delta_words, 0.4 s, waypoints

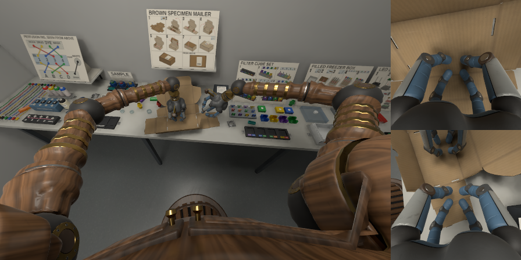R 73 670 620, -55 82 18, 71 34 62, 29, tips 0 -25 179, 24 0 178, 0 24 179, -24 0 179. L -125 742 621, 1 100 -2, -71 -1 -71, 36, tips 0 28 179, 28 0 179, 0 -27 179, -27 1 179. Base. Head -8 56. Camera 763, 0 83 56, 100 0 0

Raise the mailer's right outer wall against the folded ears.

R right 32 near 2 tipaway 5 ccw 17 tipright 3 open 9t500496500i505500500m500505500r495500500 L left 3 down 15 near 4 tipnear 2 tipleft 1 open 4t500501501i500500500m501497503r490497504 B500500500
